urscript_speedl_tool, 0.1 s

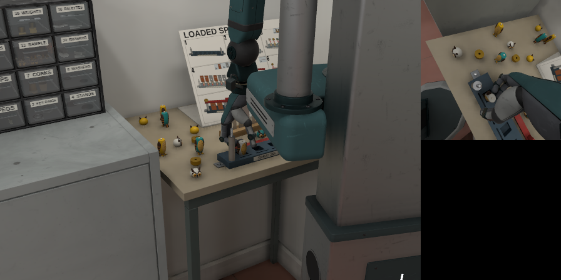R 84 505 1064, 44 81 -38, -61 58 54, 28, tips 15 30 124, 23 73 99, 5 73 105. Base. Camera 551, -1 42 91, 100 2 0

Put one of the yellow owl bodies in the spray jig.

speedl(in_tool([0.019, -0.022, -0.085, -0.01, -0.05, -0.08]), a=5)
rq_move(179)
set_thumb([0.000, 0.000, 0.000])
set_index([0.000, 0.000, 0.000])
set_middle([0.000, 0.000, 0.000])
set_base([0.000, 0.000, 0.00])
